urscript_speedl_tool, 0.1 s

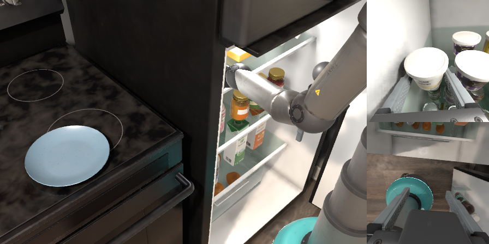R 409 860 906, 0 100 0, 75 0 66, 80. L -22 671 936, -74 41 54, 59 2 81, 63. Camera 1571, 0 67 74, 100 0 0

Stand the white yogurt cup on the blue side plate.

speedl(in_tool([0.000, 0.000, 0.000, 0.00, 0.00, 0.00]), a=5) # right
rq_move(0) # right
speedl(in_tool([-0.053, 0.022, -0.124, 0.12, 0.05, 0.01]), a=5) # left
rq_move(68) # left
